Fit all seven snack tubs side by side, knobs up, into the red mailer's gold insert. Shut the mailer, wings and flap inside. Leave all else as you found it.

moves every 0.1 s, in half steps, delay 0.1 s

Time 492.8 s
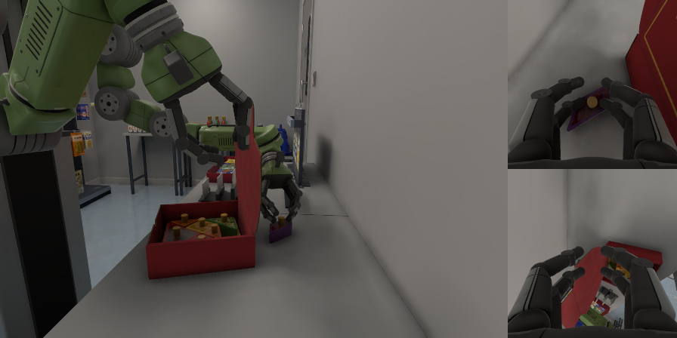C513 R489514346544585530415550483024t518480646i518520647m482520647r482480646e407507356 L517566410512565425401500483024t518520646i518480646m482480646r482520646e433516465

hold
Lt500496500i500504500m500505500r500496500
hold
Lt500496500i500504500r500496500
Lt500496500i500504500m500505500r500496500
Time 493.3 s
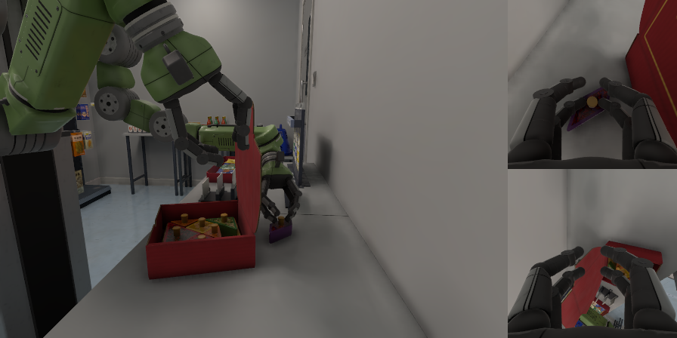C513 R489514346544585530415550483024t518480646i518520647m482520647r482480646e407507356 L517566410512565425401500483018t518517646i518483646m482483647r482517646e433516465

Lt500496500i500504500m500505500r500496500
Lt500496500i500504500m500505500r500495500
Lt500496500i500505500m500499500r500501500
Lt500496500i500505500m500499499r500501499
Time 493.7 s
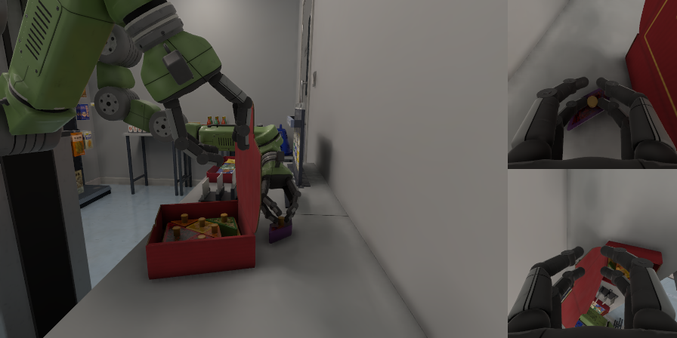C513 R489514346544585530415550483024t518480646i518520647m482520647r482480646e407507356 L517566410512565425401500483009t518512646i518487646m482486647r482515647e433516465

Lt500496500i500505500
Lt500496500i500505500
Lt500496500i500505500
Lt500498500i500502500
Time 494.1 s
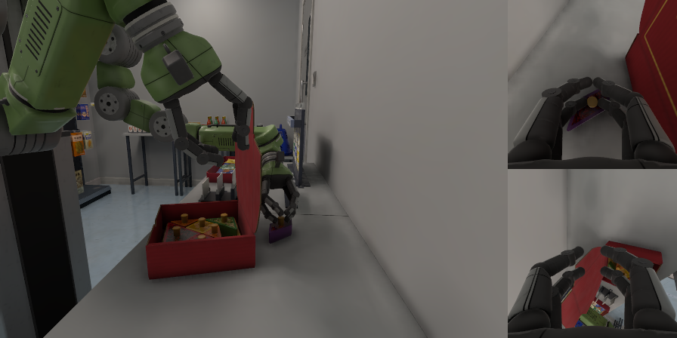C513 R489514346544585530415550483024t518480646i518520647m482520647r482480646e407507356 L517566410512565425401500483000t518507646i518492647m482485646r482517646e433516465

Lt500498499i500505498m500505499r500495499
Lt500496498i500507496m500509497r500492498
Lt500498499i500504498m500505499r500496499
Lt500497499i500504498m500505499r500495499
hold
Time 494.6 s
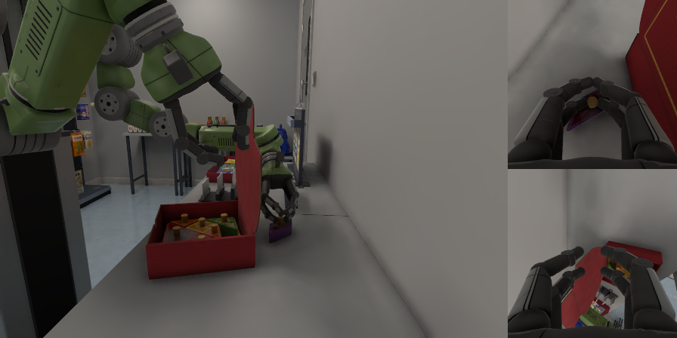C513 R489514346544585530415550483024t518480646i518520647m482520647r482480646e407507356 L517566410512565425401500483000t518507646i518494646m482486646r482515646e432516465

Lm500505498
L502490502
L510474500
L536466497
